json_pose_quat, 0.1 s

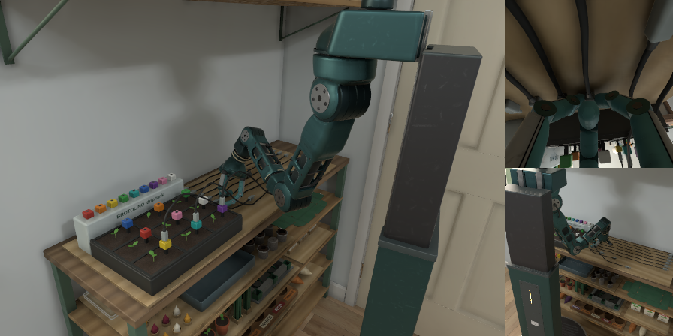R 457 -123 879, 2 58 -82, -74 56 37, 16, tips 0 -11 153, 13 8 150, 20 -11 109. Base. Camera -101 779 1476, 41 -82 -41, -89 -46 3
{"arm": {"position": [0.457, -0.123, 0.879], "rotation": [0.134, -0.385, 0.872, 0.272], "gripper": 0.016, "thumb": [0.000, -0.011, 0.153], "index": [0.013, 0.008, 0.150], "middle": [0.020, -0.011, 0.109]}, "base": [0.000, 0.000, 0.000]}

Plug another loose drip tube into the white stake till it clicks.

{"arm": {"position": [0.457, -0.122, 0.878], "rotation": [0.133, -0.385, 0.872, 0.273], "gripper": 0.001, "thumb": [0.000, 0.007, 0.144], "index": [-0.010, -0.005, 0.134], "middle": [0.019, -0.011, 0.100]}}
